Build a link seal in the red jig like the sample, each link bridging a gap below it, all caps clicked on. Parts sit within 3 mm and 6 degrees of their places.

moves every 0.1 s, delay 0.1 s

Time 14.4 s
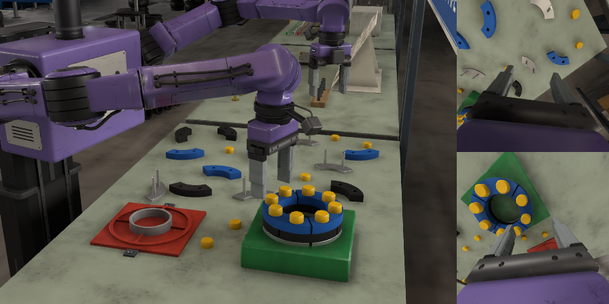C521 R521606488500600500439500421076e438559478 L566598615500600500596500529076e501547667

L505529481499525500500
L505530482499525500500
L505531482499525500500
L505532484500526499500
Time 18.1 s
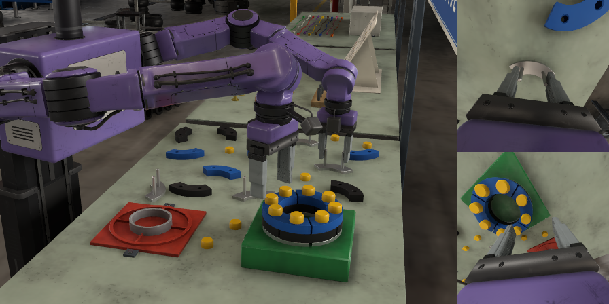C521 R521606488500600500439500421076e438559478 L570637602500600500593500462054e510560656

L490465492501504499500
L478456484501507499500
L465456473500509500500
L454464465500510500500
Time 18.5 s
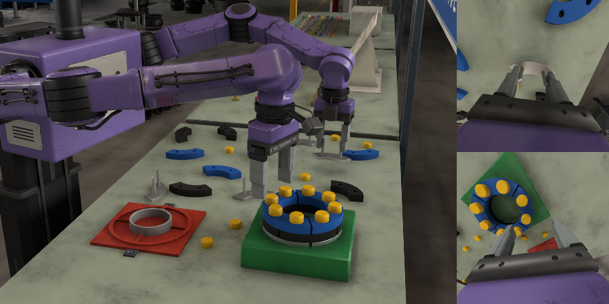C521 R521606488500600500439500421076e438559478 L565625597501600500590499457054e508554658

L446475460500510501500
L443484457500510500500
L441490456500510501500
L440494455500510500500
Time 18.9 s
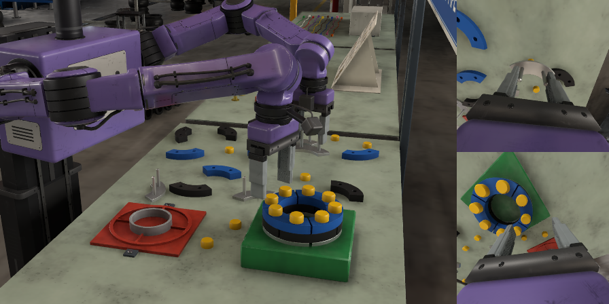C521 R521606488500600500439500421076e438559478 L547618584501600500585499447054e507549656

L440497455500510501500
L440499455500511500500
L440500455500511501500
L440500455500511501500
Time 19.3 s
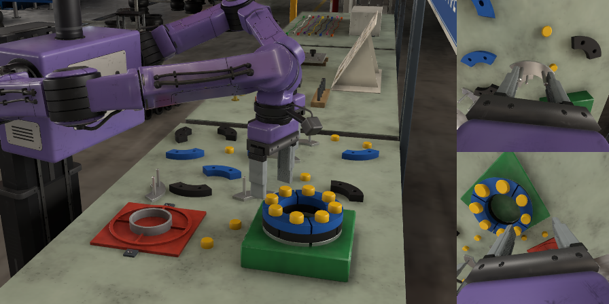C521 R521606488500600500439500421076e438559478 L528618569501600501578500437054e508547649

L440500455499510501500
L440499455499510500500
L440500455499510500500
L440500455500510500500
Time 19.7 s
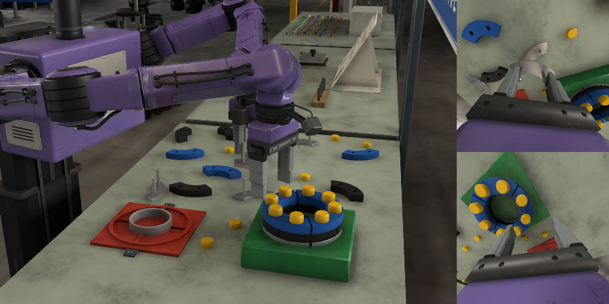C521 R521606488500600500439500421076e438559478 L509618554501600500570500429054e509545636

L440501455500510501500
L440503455500510501500
L441506455499510501500
L442510456499510500500
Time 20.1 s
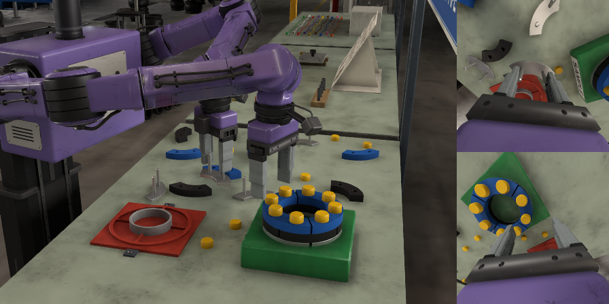C521 R521606488500600500439500421076e438559478 L489619539501600501561500421054e507544618

L447517461499510500500
L455522467499509500500
L470522477499507501500
L484518487
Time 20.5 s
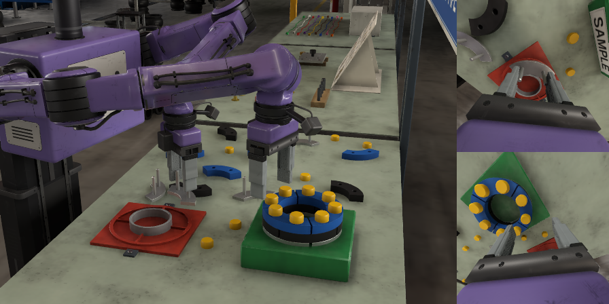C521 R521606488500600500439500421076e438559478 L475624528501600500553500415054e504546606

L494512495
hold
hold
hold
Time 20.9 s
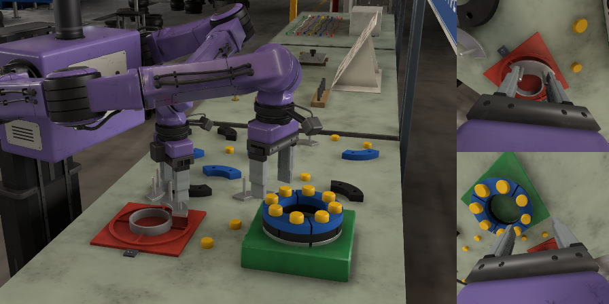C521 R521606488500600500439500421076e438559478 L472628526500600500552500414054e503550601

hold
hold
L500499500
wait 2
L500500500500501500500
L499502501
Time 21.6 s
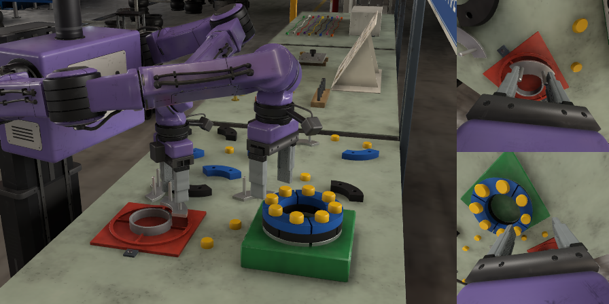C521 R521606488500600500439500421076e438559478 L472628526500600500551500414054e503550601

L499504502500502500500
L499506502
L500506501
L500507501
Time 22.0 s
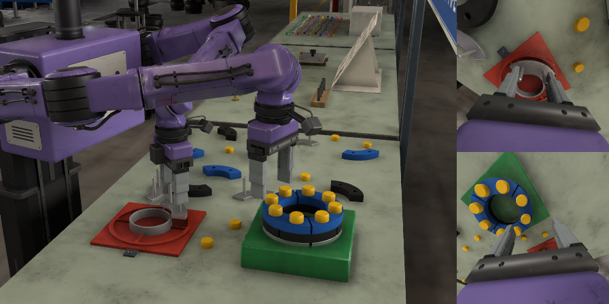C521 R521606488500600500439500421076e438559478 L472630527500600500550500413054e503551601

L500507501
L500507501
L500507500
L500506500
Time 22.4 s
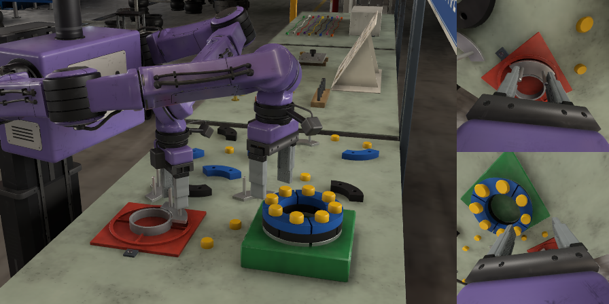C521 R521606488500600500439500421076e438559478 L472632527500600500550500413054e503551601

L500506500
L500506500
L499506500
hold
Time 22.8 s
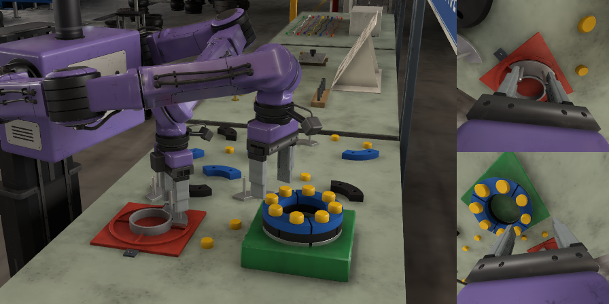C521 R521606488500600500439500421076e438559478 L472634527500600499550499413054e503553600

L500499500
hold
hold
hold
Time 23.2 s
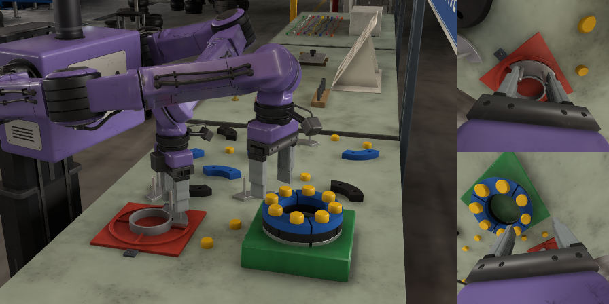C521 R521606488500600500439500421076e438559478 L472634527500600500550500413054e503553600

hold
hold
L500494500
L499488500
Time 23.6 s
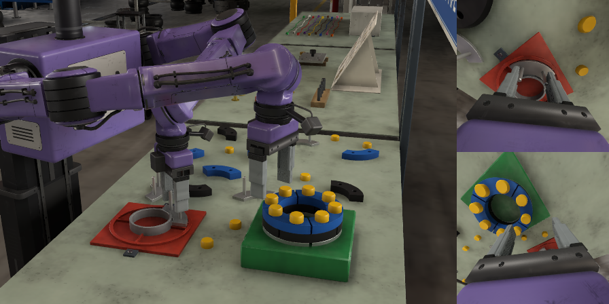C521 R521606488500600500439500421076e438559478 L472634527500600500550500413054e503553600

L499483500
L499483501
L500487501
hold
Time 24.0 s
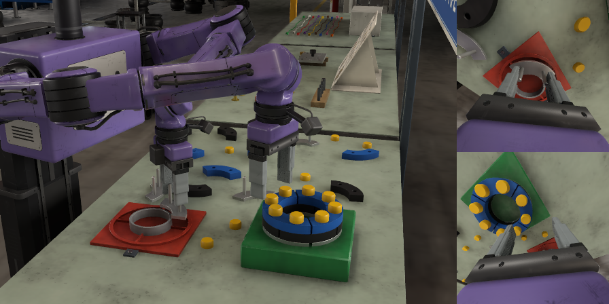C521 R521606488500600500439500421076e438559478 L472629527500600500550500413054e503551601

hold
L500499500501500500500
hold
hold
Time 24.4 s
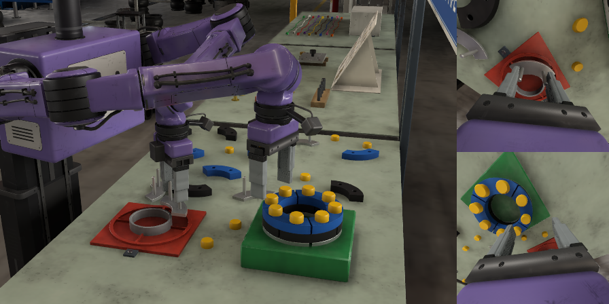C521 R521606488500600500439500421076e438559478 L472628527500600500550500413054e503550601

hold
L500500500
L500502501499499500500
L500504501499498500500
L499505501
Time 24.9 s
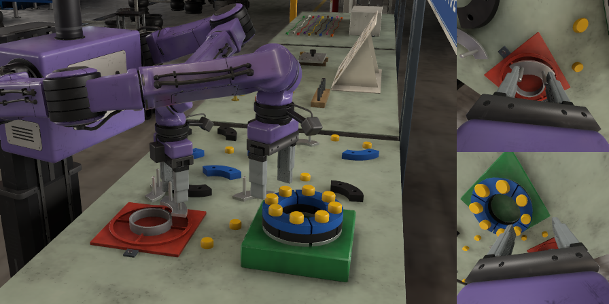C521 R521606488500600500439500421076e438559478 L472628527500600500550500414054e503550601

L499506500
L499506500
L500506500
L500505500
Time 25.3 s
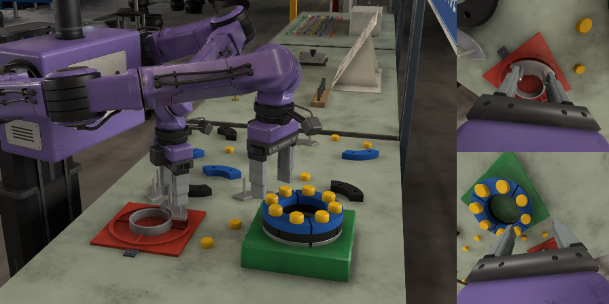C521 R521606488500600500439500421076e438559478 L472631527500600500551500414054e503551601

L500506501
L500506501
L500506501
L500505500
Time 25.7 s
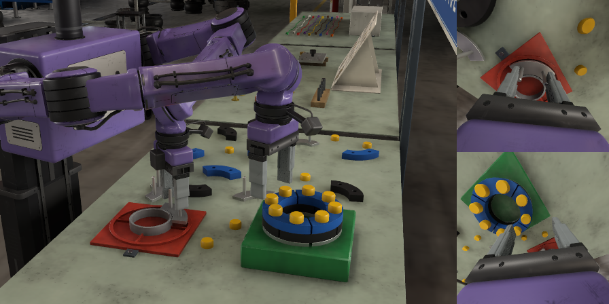C521 R521606488500600500439500421076e438559478 L472633527500600500551500414054e503552601

L500505500
L500505500
L500505500
hold
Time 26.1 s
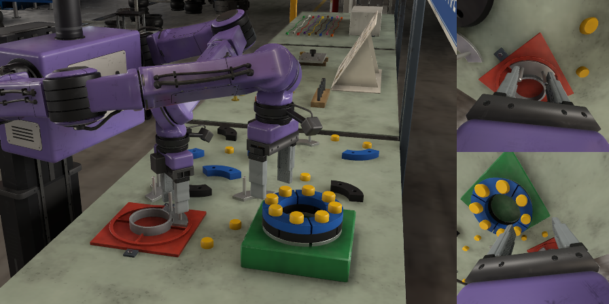C521 R521606488500600500439500421076e438559478 L472635527500600500551500414054e504553600

hold
hold
L500501500500500500510
hold
hold
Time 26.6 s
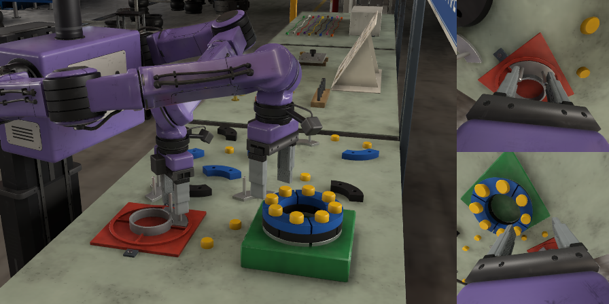C521 R521606488500600500439500421076e438559478 L472635527500600500551500414064e504554600

hold
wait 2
R489499497 L499493500
R477499492 L500486500
R460498486 L499477500
